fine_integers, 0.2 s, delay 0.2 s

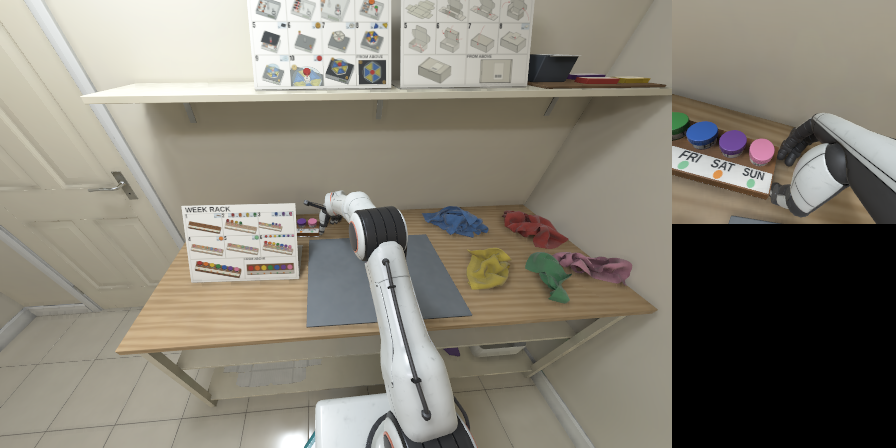R 881 141 25, 7 27 -96, 97 -24 0, 41, tips 20 37 176, 32 100 178, 9 99 178, -14 58 90, -30 56 81. Base. Camera 28 148 736, 77 -7 -63, -9 -100 0
88093,14063,2528,-23192,-18210,-3290,4094,2009,3685,17623,3213,9963,17798,898,9856,17766,-1369,5774,9041,-3008,5626,8144,0,0,0

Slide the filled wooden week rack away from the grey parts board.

88082,14605,2623,-23048,-18297,-3353,4306,2148,3512,17658,3372,9829,17784,898,9956,17766,-1375,5780,9069,-3008,5626,8244,0,10,5
